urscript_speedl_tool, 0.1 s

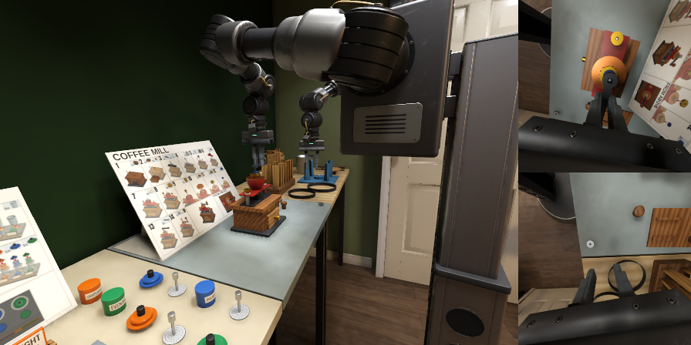R 235 195 1078, 0 100 0, -97 0 25, 32. L -7 139 889, 1 100 0, -91 1 42, 12. Base. Camera 1227, -1 19 98, 100 4 0

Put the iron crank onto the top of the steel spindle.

speedl(in_tool([0.000, 0.000, 0.000, 0.00, 0.00, 0.00]), a=5) # right
rq_move(181) # right
speedl(in_tool([0.001, 0.003, 0.023, 0.00, 0.00, 0.00]), a=5) # left
rq_move(239) # left
set_base([0.000, 0.000, 0.00])
